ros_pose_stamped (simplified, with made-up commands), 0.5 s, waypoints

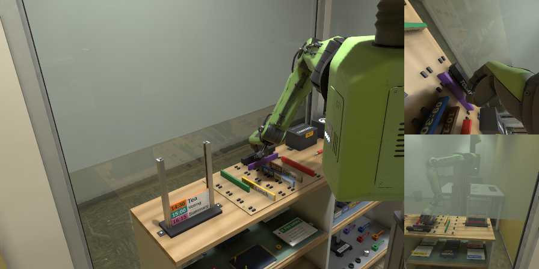R 178 -703 56, -29 -44 -85, 64 -75 17, 14, tips 15 32 124, 24 61 125, 7 62 125, -10 40 66. Base. Camera 291 529 698, 9 -91 -41, -100 -7 -7
pose: {position: {x: 0.1785, y: -0.7033, z: 0.0563}, orientation: {x: 0.909, y: 0.314, z: -0.217, w: 0.167}}
gripper: {position: 0.0141}
thumb: {thumb_x: 0.0145, thumb_y: 0.0324, thumb_z: 0.1238}
index: {index_x: 0.0235, index_y: 0.0613, index_z: 0.1249}
middle: {middle_x: 0.0066, middle_y: 0.0617, middle_z: 0.1249}
ring: {ring_x: -0.0100, ring_y: 0.0400, ring_z: 0.0659}
base: {forward: 0.0000, left: 0.0000, turn_left: 0.000}

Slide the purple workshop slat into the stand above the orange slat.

pose: {position: {x: 0.1772, y: -0.7049, z: 0.0233}, orientation: {x: 0.939, y: 0.326, z: -0.098, w: 0.049}}
gripper: {position: 0.0138}
thumb: {thumb_x: 0.0146, thumb_y: 0.0329, thumb_z: 0.1238}
index: {index_x: 0.0235, index_y: 0.0610, index_z: 0.1250}
ring: {ring_x: -0.0099, ring_y: 0.0402, ring_z: 0.0654}
base: {forward: 0.0001, left: 0.0000, turn_left: 0.000}
